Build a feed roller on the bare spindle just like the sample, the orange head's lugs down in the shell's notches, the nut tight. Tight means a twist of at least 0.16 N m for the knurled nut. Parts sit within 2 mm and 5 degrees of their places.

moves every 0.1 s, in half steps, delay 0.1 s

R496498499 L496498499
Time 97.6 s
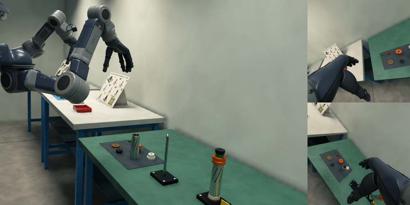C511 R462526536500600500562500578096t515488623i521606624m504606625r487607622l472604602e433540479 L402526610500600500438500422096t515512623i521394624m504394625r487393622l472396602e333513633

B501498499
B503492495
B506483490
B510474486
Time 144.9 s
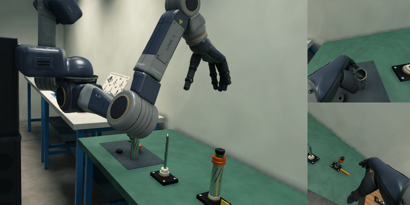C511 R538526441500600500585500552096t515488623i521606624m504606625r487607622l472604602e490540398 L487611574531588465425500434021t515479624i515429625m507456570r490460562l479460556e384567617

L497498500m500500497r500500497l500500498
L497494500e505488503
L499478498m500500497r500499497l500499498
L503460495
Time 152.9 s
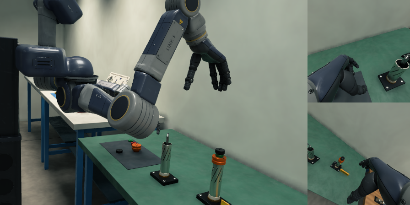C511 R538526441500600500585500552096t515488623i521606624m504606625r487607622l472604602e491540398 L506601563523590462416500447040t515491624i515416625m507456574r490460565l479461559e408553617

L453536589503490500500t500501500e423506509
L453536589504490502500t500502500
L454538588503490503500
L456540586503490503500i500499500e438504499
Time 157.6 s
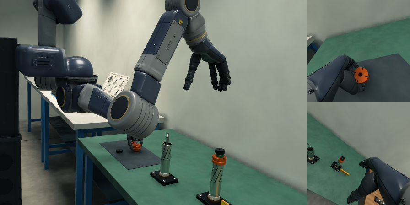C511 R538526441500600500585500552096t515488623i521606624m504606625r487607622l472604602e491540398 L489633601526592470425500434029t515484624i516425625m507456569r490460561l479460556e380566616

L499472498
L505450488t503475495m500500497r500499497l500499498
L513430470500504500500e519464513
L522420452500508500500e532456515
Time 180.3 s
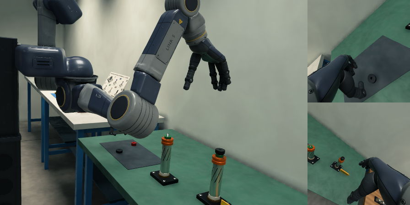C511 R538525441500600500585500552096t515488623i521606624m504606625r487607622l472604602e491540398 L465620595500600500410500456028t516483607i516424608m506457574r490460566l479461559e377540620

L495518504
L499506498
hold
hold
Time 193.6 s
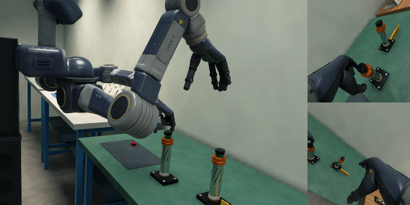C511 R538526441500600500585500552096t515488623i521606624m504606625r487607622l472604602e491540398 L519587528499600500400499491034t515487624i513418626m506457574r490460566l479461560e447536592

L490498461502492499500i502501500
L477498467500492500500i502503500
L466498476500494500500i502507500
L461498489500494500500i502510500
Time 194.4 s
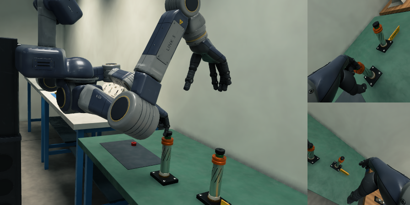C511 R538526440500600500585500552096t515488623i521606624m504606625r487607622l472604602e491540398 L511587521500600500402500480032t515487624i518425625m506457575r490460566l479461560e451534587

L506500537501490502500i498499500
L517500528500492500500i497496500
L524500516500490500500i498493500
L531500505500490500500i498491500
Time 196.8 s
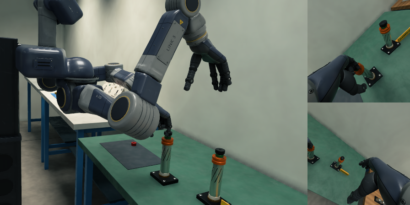C511 R538526440500600500586500552096t515488623i521606624m504606625r487607622l472604602e491540398 L513587518500600500407501464032t515487624i517424625m506457575r490460566l479461560e455533580

L486500536i498500500
L502502533i499498500
L512502529i499496500
L521500521i499494501
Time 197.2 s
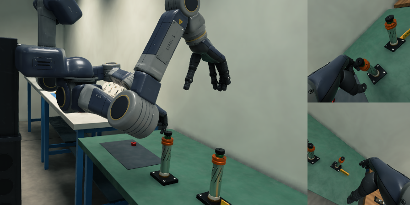C511 R538526441500600500585500552096t515488623i521606624m504606625r487607622l472604602e491540398 L512587525500600500407500464029t515487624i515429625m506457574r490460566l479461560e451533586

L529500515i499491501
L533500501i500490501
L531500486i500491500e514498477
L522498473i501494500e516494473
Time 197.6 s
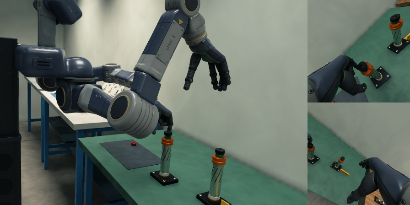C511 R538526441500600500585500552096t515488623i521606624m504606625r487607622l472604602e491540398 L518588528500600500407500463034t515487624i514420625m506457574r490460566l479461560e451534586

L511496467
L497496466
L486498469i501503500
L476500476i501506500
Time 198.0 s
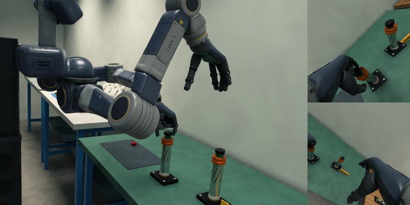C511 R538526440500600500585500552096t515488623i521606624m504606625r487607622l472604602e491540398 L520587521500600500407500463038t515487624i515412625m506457575r490460566l479461560e455533580

L467500484i501509500
L462500496i500512500
L460500511i499513500
L466500527i499511500
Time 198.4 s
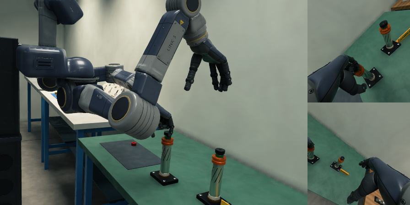C511 R538526440500600500585500552096t515488623i521606624m504606625r487607622l472604602e491540398 L515588517500600500406500465036t515487624i518417625m506457575r490460566l479461560e455534579

L478500538i498506500e483492529
L488500547i498501500
L499500554i497497500
L517500544i498495500
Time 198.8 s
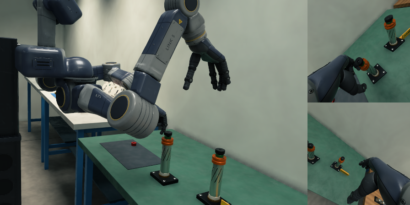C511 R538525441500600500585500552096t515488623i521606624m504606625r487607622l472604602e491540398 L511588526500600500407500464031t515487624i516426625m506457575r490460566l479461560e451533586

L541500525i499495500
L552498499i500496500
L553498475e528500457
L536498471
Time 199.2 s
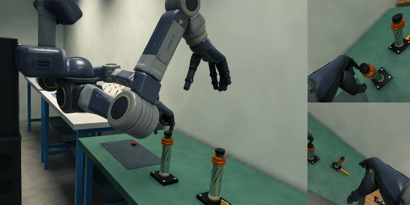C511 R538526441500600500585500552096t515488623i521606624m504606625r487607622l472604602e491540398 L520588529499600500407500463033t515487624i515420625m506457575r490460566l479461560e451534587

L514498485
L500498500
hold
hold
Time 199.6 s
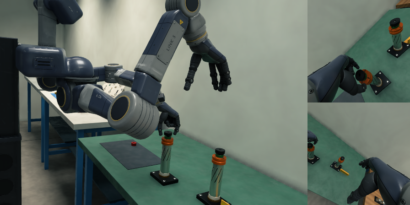C511 R538526441500600500585500552096t515488623i521606624m504606625r487607622l472604602e491540398 L524588526500600500407500463034t515487624i515420625m506457575r490460566l479461560e454534582

hold
hold
Lt500503501i501495501m500500505
Lt500511501i504486501m499497522
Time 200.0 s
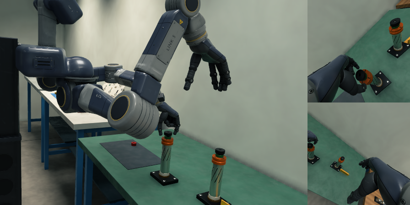C511 R538526441500600500585500552096t515488623i521606624m504606625r487607622l472604602e491540398 L524588526500600500407500463034t515487624i515420625m506457575r490460566l479461560e454534582

L496498501t500519500i506483501m499475543
Lt500521498i506481498m501443543
Li505489498m501442526
Li503494498m501459511
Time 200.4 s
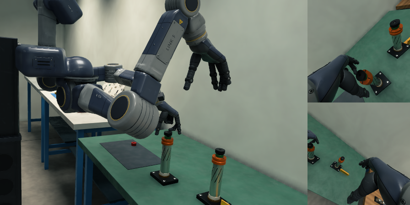C511 R538525441500600500585500552096t515488623i521606624m504606625r487607622l472604602e491540398 L524586525501600500407501464077t515508624i521398626m505434618r490460566l479461560e454534582

Lm501469501
Lm500491499
Lm500496500
hold
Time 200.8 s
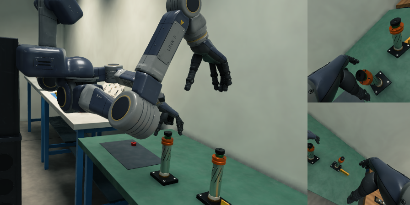C511 R539526441500600500585500552096t515488623i521606624m504606625r487607622l472604602e491540398 L524588526500600500407500463096t515512623i523397625m506393625r490460566l479461560e454534582

L494496500500498500500t500496501i501500500m500503500
L498498501500476500500t500486501i501509500m500511500
L500500503500446500500t500484501i500510500m500513500
L498500501500428500500t500487500i500509499m500513500e532498430
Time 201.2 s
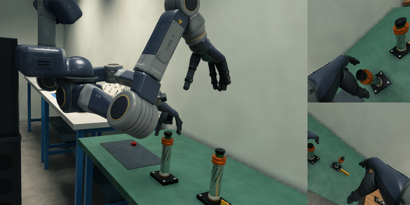C511 R538525441500600500585500552096t515488623i521606624m504606625r487607622l472604602e491540398 L524588526500600500412500452086t515503624i524404626m506400625r490460566l479461560e455534580

L497498500500422500500t500488500i500509499m500512500
L496496498502422499500t500487500i500511500m500512500
L497498500502422499500t500492500i500513500m500512500e521510421
L496500501500424500500t500495500i500505500m500505500
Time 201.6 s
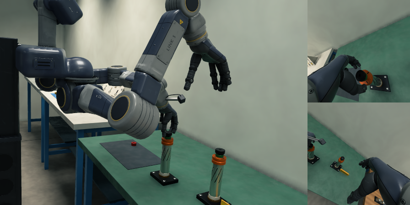C511 R538526440500600500585500552096t515488623i521606624m504606625r487607622l472604602e491540398 L524587526500600500453500412055t515486624i524417625m506416625r490460566l479461560e461535565

L496500501500424500500t500497500i500505500m500505500
L497500500500446500500i500502500m500502500
L497500500500478500500t500501500i500501500m500501500
Lt500496500i500503500m500502500
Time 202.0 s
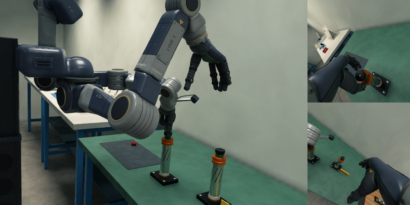C511 R538526440500600500585500552096t515488623i521606624m504606625r487607622l472604602e491540398 L524588526500600499498499400046t515483624i524423625m506422625r490460566l479461560e463537549

L495498504t499500500i500501500m500501500
Lt500496500i500505500m500505500
Lt500496500i500505500m500505500
Li500505500m500505500
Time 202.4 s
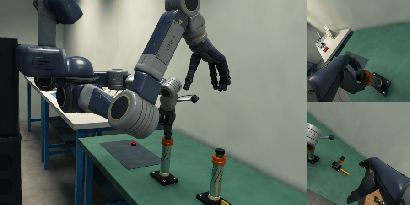C511 R538526441500600500585500552096t515488623i521606624m504606625r487607622l472604602e491540398 L524588526500600499498499400040t515481624i524426625m506425625r490460566l479461560e463538549

Lt500496500i500505500m500505500
Lt500501500i500505500m500505500
Li500505500m500505500
Li500502500m500505500
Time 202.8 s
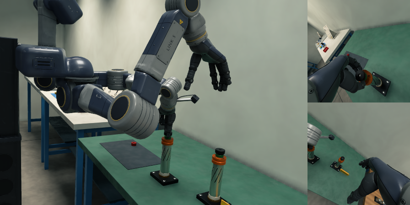C511 R538526441500600500585500552096t515488623i521606624m504606625r487607622l472604602e491540398 L524588526500600500498500400033t515479625i524432626m506431625r490460566l479461560e463538549

Lt500497500m500501500
Lt501486497i499506498m500504498r500500498l500500498
Lt502477494i499510497m500508496r500500497
L497498500500528500500t502477494i499511497m500510496l501500497e497492527
L498498501500568500500t501481495r500500497
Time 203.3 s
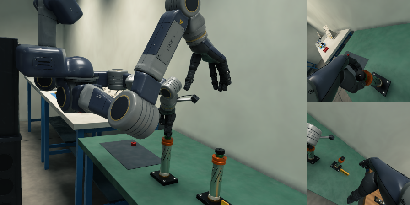C511 R538526441500600500585500552096t515488623i521606624m504606625r487607622l472604602e491540398 L524588526500600500497500400029t515477624i524434625m506433625r490460565l479461558e463538549

L497498503500592500500r500500497l501499497e482482592
L497498503500598500500r500500497
L496498501500600500500t502480495r500500497l500500498e470488593
L496498501499602498500t502477494i498512497m499510497r500500497l500500498
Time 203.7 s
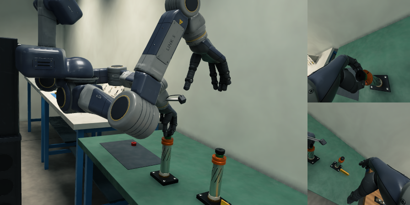C511 R538526441500600500585500552096t515488623i521606624m504606625r487607622l472604602e491540398 L524588526500600500441500419028t515477624i524434625m506434625r490460561l479460555e460534567

L496498501497602500500t502474493i497513496m499512496l500500498e457506591
L496498501498600501500t502473492i497514495m499512495r500499498l500499498
L496498501500598500500t501474492i497515495m500513495r500499498e460520564
L496498501499592498500i498516495l500499499e464524553
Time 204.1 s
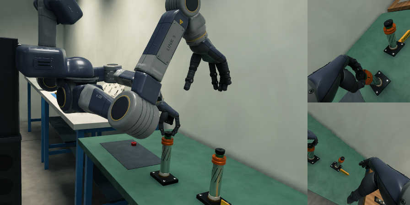C511 R538526441500600500585500552096t515488623i521606624m504606625r487607622l472604602e491540398 L524588526499600500402499482028t516476624i524433626m505434625r490460558l479460553e451535586

L496498501497588500500e473526537
L496498501498586501500t500475492r499499499l500499499
L495498504498584501500
L495498504498586501500
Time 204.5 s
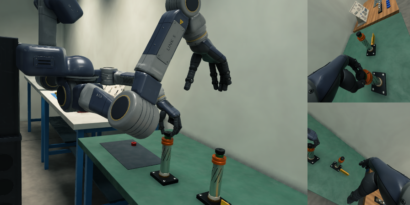C511 R538526441500600500585500552096t515488623i521606624m504606625r487607622l472604602e490540398 L524588526500600501412499548027t516475624i524433625m506433625r490459557l478459551e446541594

L495498504498588501500r500498499
L495498504498592501500
L495498504498596501500e549504428
L495498504498574501500
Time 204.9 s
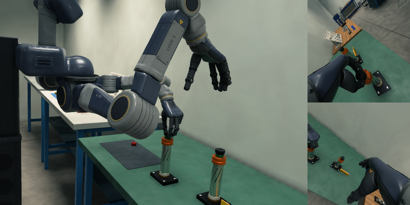C511 R538526440500600500585500552096t515488623i521606624m504606625r487607622l472604602e490540398 L524588526500600501460499592027t515475624i525433625m506433625r490457556l478458551e450549588

L495498504498534501500
hold
hold
L495498504501500502500t501477493
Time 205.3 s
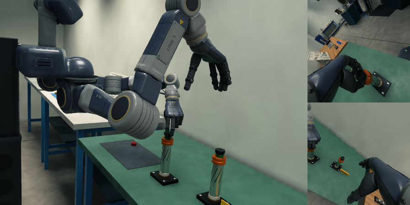C511 R538526440500600500585500552096t515488623i521606624m504606625r487607622l472604602e491540398 L524588526500600500492500600027t515475624i525433625m506433625r490457556l478458551e455549580

L495496504t500489497i499507498m500507497
Lt501500500i500499500m500501500
Lt500502500i500498500m500499500
L495498504501492502500t500503500i500498500m500498500
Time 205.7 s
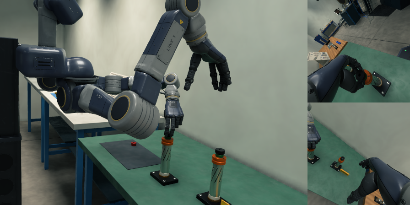C511 R538526441500600500585500552096t515488623i521606624m504606625r487607622l472604602e491540398 L524588526500600500493500600029t515476624i525432626m506432626r490457556l478458551e455548580

L495500504501458502500t500504500i500497500m500497500e478504535
L495500504500420500500t500506500i499493500m500493499r500502502l500501502
L495500504500406500500i499493499m500493499r500501504l500501503e459486562
L497498500497408500500i499495499r500502507l501503504
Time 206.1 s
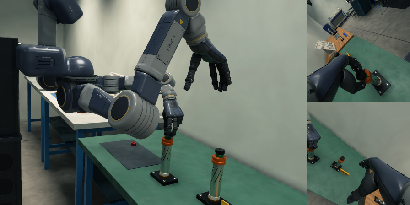C511 R538526441500600500585500552096t515488623i521606624m504606625r487607622l472604602e491540398 L524588526500600501463499593039t515480624i525427626m506427626r490457556l478459551e450549588

L497498497499414498500t500501500i499499500m501499500l501501505
L497498497500418500500r500500504
L496500498500418500500r500500502l500500503
L496498498499414498500i500501500r500500502
